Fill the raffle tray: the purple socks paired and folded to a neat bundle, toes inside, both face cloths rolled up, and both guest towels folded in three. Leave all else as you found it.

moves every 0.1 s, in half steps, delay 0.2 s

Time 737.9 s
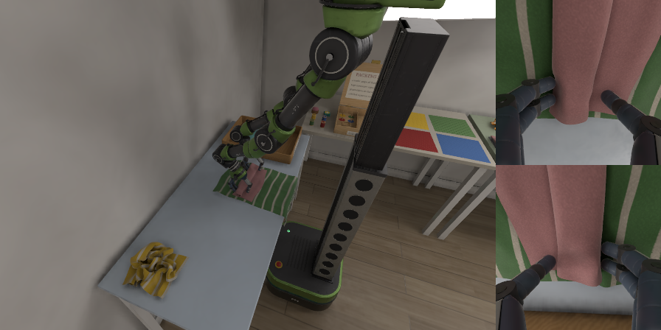C541 R507732509510599496408511537055t500463645i512536647m488536647e554626512 L489732467510599496592489463055t500537646i512464647m488465646e521625433

hold
hold
R504498498 L504496500
R510496497 L508494499500498502500m500500501
R513492494 L512492497
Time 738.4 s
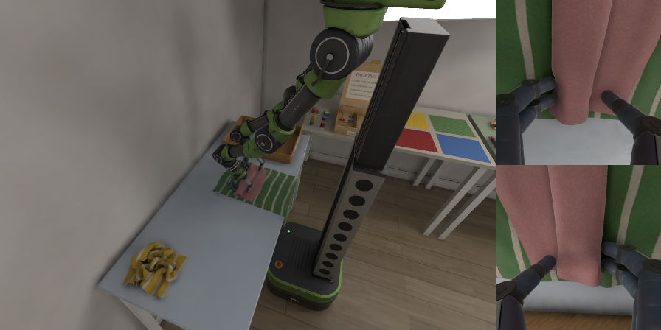C541 R507732509510599496408511537055t500463645i512536647m488536647e554626512 L489732467510599496592489463055t500537646i512464647m488465646e521625433

R513490494 L515490494
R513490494 L515490494
R515488494 L515490494
R517490494500502502500 L515490494
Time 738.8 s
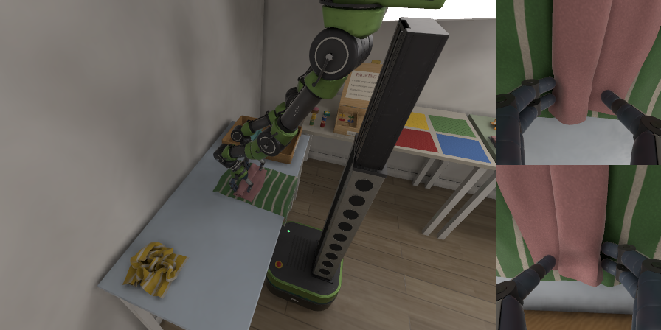C541 R509731508510599496408511537055t500463645i512536647m488536647e558628511 L491731466509600496593490463055t500537646i512464647m488464647e525628430

R519490494500502504500 L517490494502500502500
R519490492500500504500 L521490492
R521490492 L523490491
R525492491502500504500 L525490491500500504500
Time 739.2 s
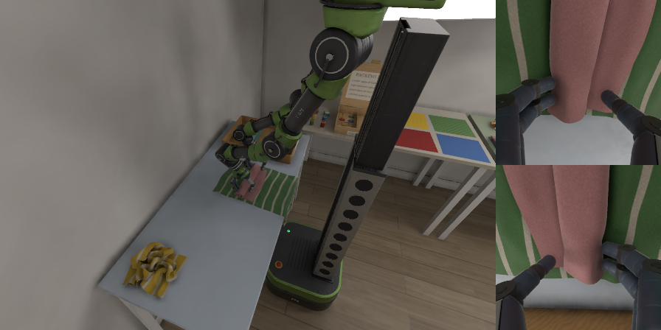C541 R511730508509600496408510537055t500463645i512536647m488536647e565631510 L493729465509600497593491463055t500537646i512464647m488464647e530630426

R525492491502500504500 L525492489500500504500m500500499
R527492489 L525492489
R527492489 L525492489
R525494489 L527494489
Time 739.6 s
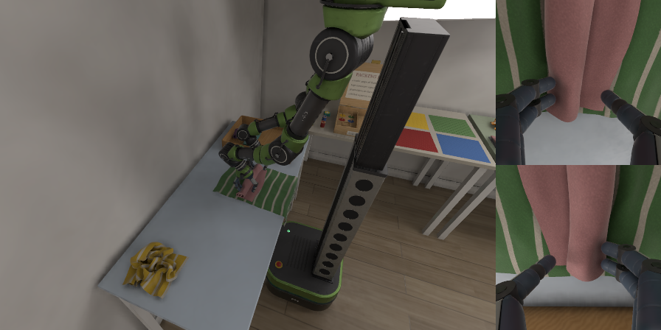C541 R515728506507600497407507537055t500463645i512536647m488536647e572633509 L497728464507600497593492463055t500537646i512464647m488465647e536633422

R523494491 L523494491
R515496494 L517496494
L510498497
hold
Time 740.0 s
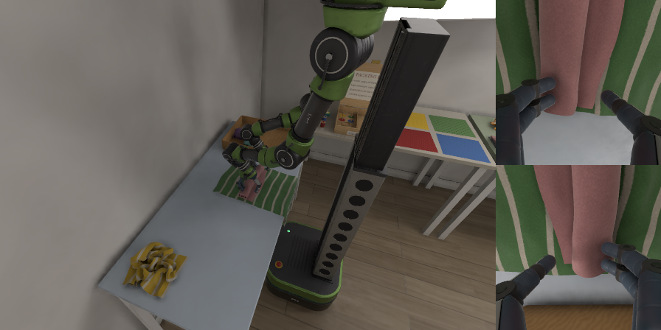C541 R519727504506600497407507537055t500463645i512536647m488536647e577634509 L501727462507600497593493463055t500537646i512464647m488464646e540634419

hold
hold
R498498500500500498500t500508500i500492500m500491500 L498500500500500498500t500492500i500509500m500508500
R496498500497500494500t500512500i500488500m500488500 L496500500500500496500t500488500i500512500m500512500
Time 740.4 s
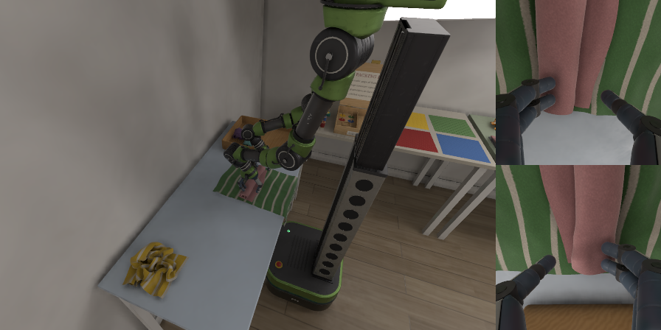C541 R520727504507600497407507537055t500463645i512536647m488536647e577634509 L502727462507600497593493463055t500537646i512464647m488464646e540634419

R494498503497500492500t500512500i500488500m500488500 L492498503499500494500t500488500i500513500m500512501
R492498503t500512500i500488500m500487500 L490498503497500492500t500488500i500513499m500512500
R492498503497500494500t500512500i500488500m500487500 L491498505497500492500t500488500i500513500m500512500
R492498503498502496500t500511500i500488500m500489500 L492498503497500492500i500508500
